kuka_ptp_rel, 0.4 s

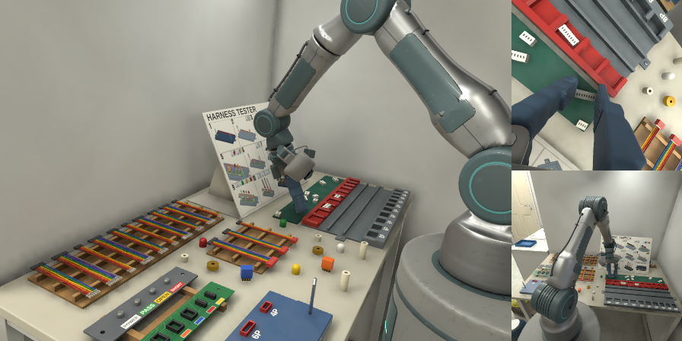R joints 22 43 100 -15 59 -37, 449 -231 37, -42 -7 -91, -40 91 12, 32. Torso joints 129. Base. Camera 165 756 466, 38 -87 -31, -90 -42 8

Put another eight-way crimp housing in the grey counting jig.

PTP_REL {A1 3.85, A2 -3.22, A3 5.84, A4 8.42, A5 -0.60, A6 12.96}
GRIP(26.5)
